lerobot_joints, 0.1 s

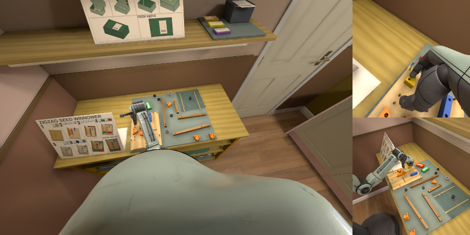R joints -4 16 97 10 -81 9, 655 112 73, -10 24 -97, 99 4 -9, 33, tips 20 19 149, 20 90 149, 8 52 89, -13 48 79. Torso joints 703. Base. Head -20 57. Camera 93 -25 831, 52 -19 -83, -34 -94 0
{"j1.pos": -4.0, "j2.pos": 16.4, "j3.pos": 97.1, "j4.pos": 10.4, "j5.pos": -81.0, "j6.pos": 8.5, "grip.pos": 29, "thumb_x.pos": 19.9, "thumb_y.pos": 18.9, "thumb_z.pos": 148.5, "index_x.pos": 20.3, "index_y.pos": 89.5, "index_z.pos": 149.1, "middle_x.pos": 7.8, "middle_y.pos": 52.3, "middle_z.pos": 89.4, "ring_x.pos": -13.2, "ring_y.pos": 48.3, "ring_z.pos": 79.3, "t1.pos": 703.4, "forward.pos": 0.0, "left.pos": 0.0, "turn_left.pos": 0.0, "pan.pos": -20.1, "tilt.pos": 56.7}

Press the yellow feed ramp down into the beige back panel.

{"j1.pos": -4.0, "j2.pos": 16.4, "j3.pos": 94.5, "j4.pos": 10.4, "j5.pos": -79.9, "j6.pos": 8.4, "grip.pos": 31, "thumb_x.pos": 20.1, "thumb_y.pos": 19.3, "thumb_z.pos": 148.6, "index_x.pos": 19.3, "index_y.pos": 94.4, "index_z.pos": 150.2, "middle_x.pos": 7.8, "middle_y.pos": 52.4, "middle_z.pos": 89.2, "ring_x.pos": -13.2, "ring_y.pos": 48.0, "ring_z.pos": 78.7, "t1.pos": 702.4, "forward.pos": 0.0, "left.pos": 0.0, "turn_left.pos": 0.0, "pan.pos": -20.0, "tilt.pos": 56.7}
